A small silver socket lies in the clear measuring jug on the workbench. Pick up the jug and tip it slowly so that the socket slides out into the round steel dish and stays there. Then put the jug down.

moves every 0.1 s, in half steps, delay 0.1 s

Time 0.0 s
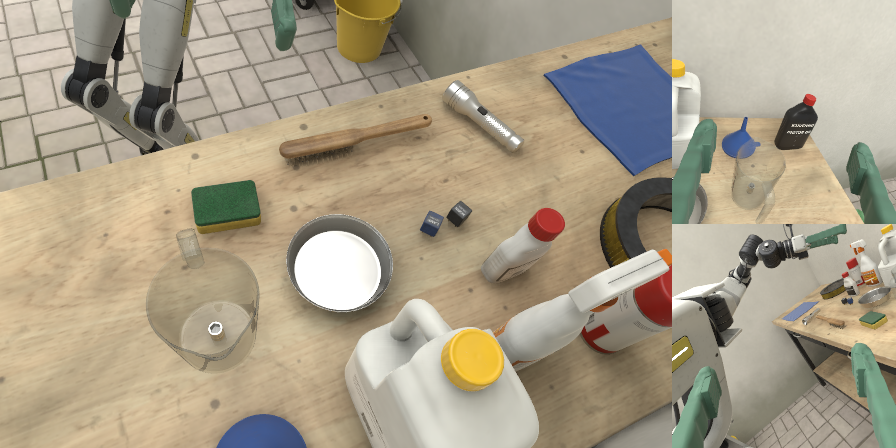C561 R333584401600507505502538407124e237604467 L477571335495529404401485500124e542554453

hold
L497514495502498500500
L490536488508496501500
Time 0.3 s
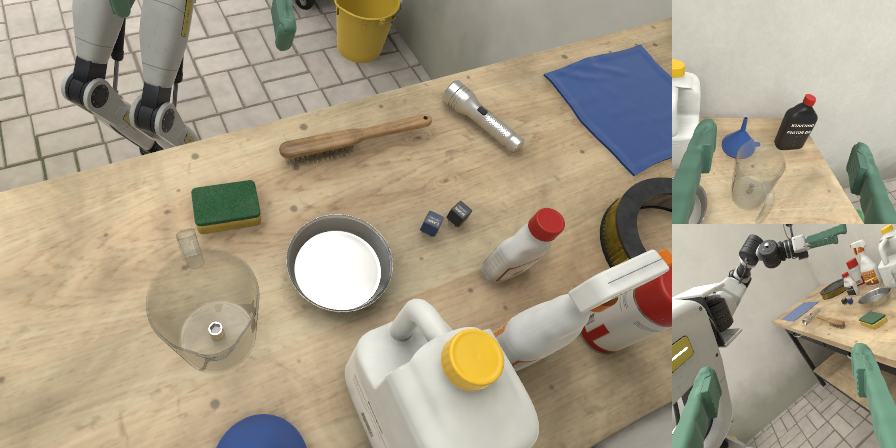C561 R333584401600507505502538407124e237604467 L477571335495529404401485500124e542554453

L481560479514492502500
L474582472518488503500
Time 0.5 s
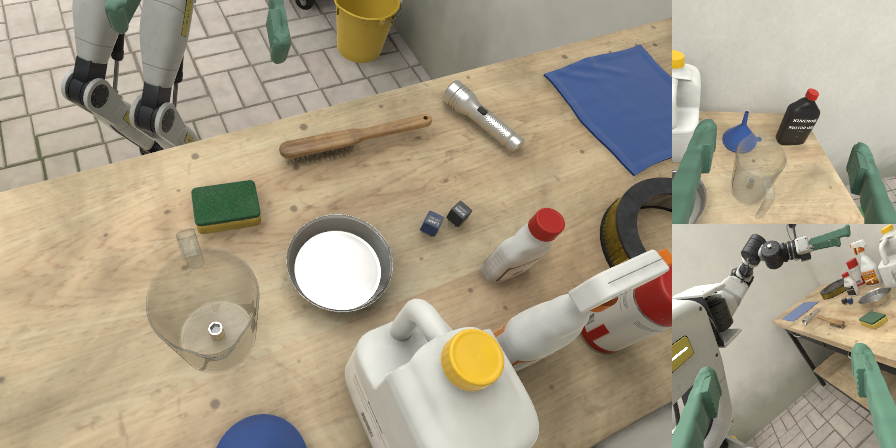C561 R333584401600507505502538407124e237604467 L476576334497532405401484498124e541554449

L471594465520486503500
L473596463520486501500
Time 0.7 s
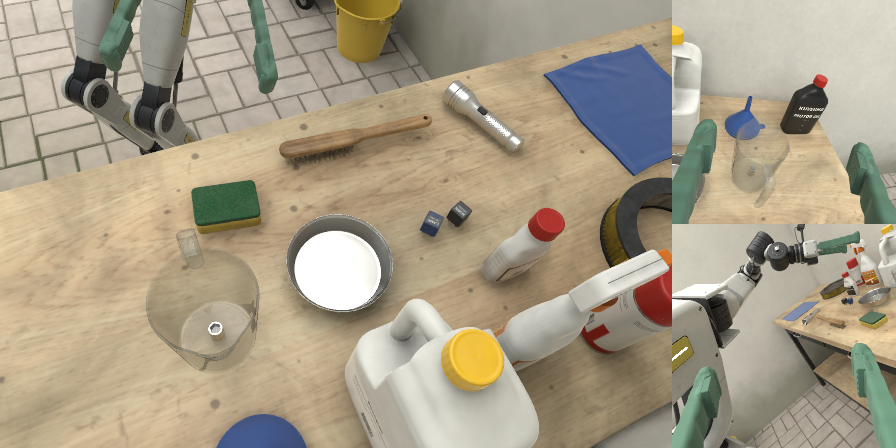C561 R333584401600507505502538407124e237604467 L473585331500539408402483493124e539557438

L480576473518490501500
L490546484512494500500e473532443
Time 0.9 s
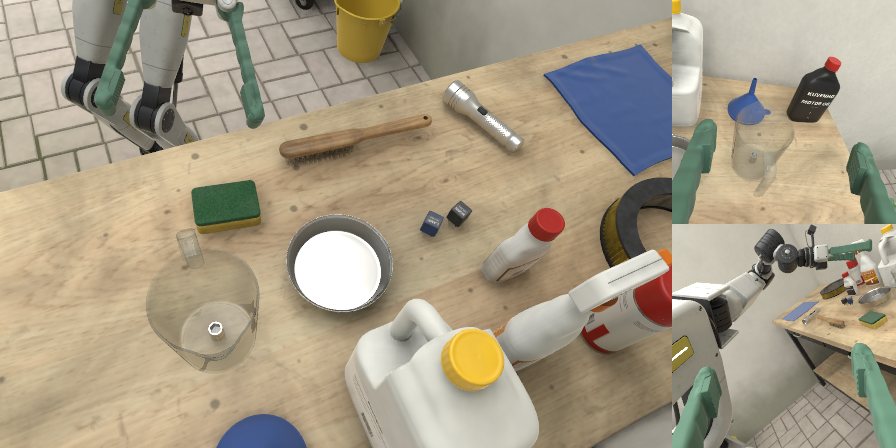C561 R333584401600507505502538407124e237604467 L470595327503545411402483487124e535564424

L497524493506496501500e486506473
L495518495504496501500e487494478
